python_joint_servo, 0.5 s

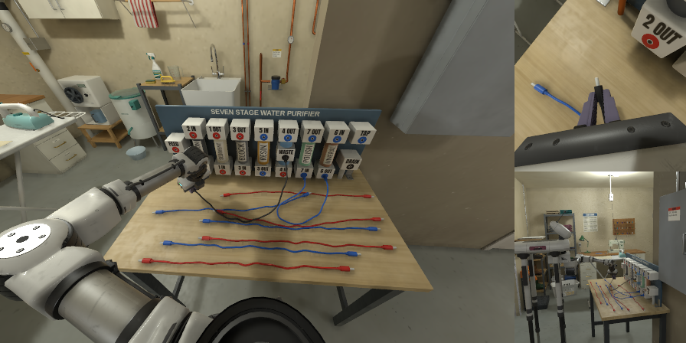R joints -77 99 98 103 -72 -75 -82, 749 298 61, 26 34 -91, 79 -61 0, 13. Torso joints 569. Base. Camera 255 4 590, 76 3 -65, 5 -100 0
arm.servo_j([-1.345, 1.733, 1.717, 1.798, -1.258, -1.314, -1.438])
arm.gripper.move(0.013)
torso.move(0.569)
base.move(0.000, 0.000, 0.000)

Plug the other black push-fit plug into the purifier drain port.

arm.servo_j([-1.266, 1.798, 1.630, 2.014, -1.305, -1.392, -1.540])
arm.gripper.move(0.000)
torso.move(0.570)
